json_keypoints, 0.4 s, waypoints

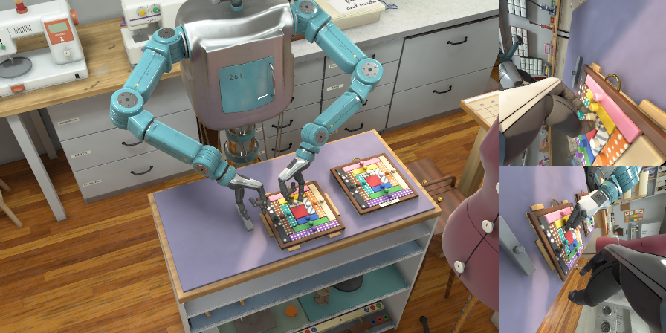R 580 -142 126, 58 0 -81, 0 100 0, 22, tips 15 21 125, 15 73 125, 6 43 74. L 512 18 46, 56 -1 -83, 2 100 0, 10, tips 15 -28 125, 15 -62 126, 7 -44 65. Base. Camera 1480 -440 1293, -67 21 -71, 34 94 -3
{"right": {"points": [510.8, -142.1, 223.5, 580.4, -162.6, 125.6, 580.3, -120.4, 125.8], "thumb": [14.8, 21.1, 124.7], "index": [15.2, 73.4, 125.4], "middle": [6.0, 43.3, 73.9]}, "left": {"points": [444.4, 18.8, 144.9, 512.4, 32.5, 45.9, 511.8, 2.6, 45.8], "thumb": [15.4, -28.1, 124.6], "index": [15.2, -61.8, 125.9], "middle": [6.8, -44.1, 65.4]}, "base": [0.0, 0.0, 0.000]}

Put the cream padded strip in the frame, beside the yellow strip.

{"right": {"points": [510.8, -142.2, 223.5, 580.4, -162.8, 125.6, 580.3, -120.4, 125.8], "thumb": [15.0, 21.2, 124.7], "index": [14.6, 73.0, 125.5], "middle": [6.0, 43.5, 74.2]}, "left": {"points": [443.0, 34.3, 190.9, 511.3, 53.9, 91.9, 510.4, 12.1, 91.9], "thumb": [15.4, -21.2, 124.6], "index": [14.7, -72.2, 126.0], "middle": [5.8, -43.5, 73.8]}, "base": [-0.1, 0.3, 0.000]}
